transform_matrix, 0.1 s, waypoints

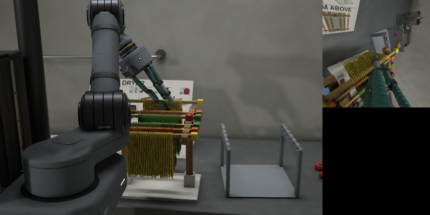R 195 566 246, 59 -1 -81, 70 50 51, 24. Base. Camera 384 -712 581, -16 95 -26, 99 16 -2
matrix: -0.403 0.699 0.591 0.195 0.863 0.505 -0.008 0.566 -0.303 0.507 -0.807 0.246; gripper: 0.024
base: 0.000 0.000 0.000

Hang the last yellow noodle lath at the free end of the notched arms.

matrix: -0.403 0.699 0.590 0.195 0.863 0.505 -0.008 0.566 -0.303 0.506 -0.807 0.231; gripper: 0.022
